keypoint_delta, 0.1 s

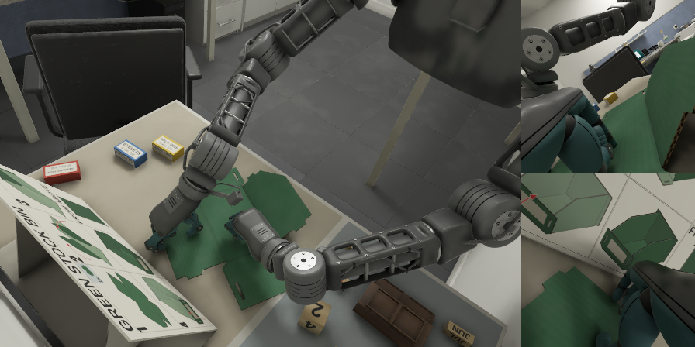R -89 704 446, 6 100 4, -83 8 -56, 30, tips 16 17 107, 16 79 108, 6 44 74, -10 40 66. L 44 691 476, -33 85 41, 53 53 -67, 0, tips 21 -44 81, 17 -50 125, 6 -43 74, -10 -40 66. Base. Camera 1503, 9 72 68, 99 -13 0

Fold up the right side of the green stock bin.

R503501503499499500506500505t500500499i500497501m500500500r500500500 L503509502505504494499499500t500500500i501507498m500500500r500500500 B500500500
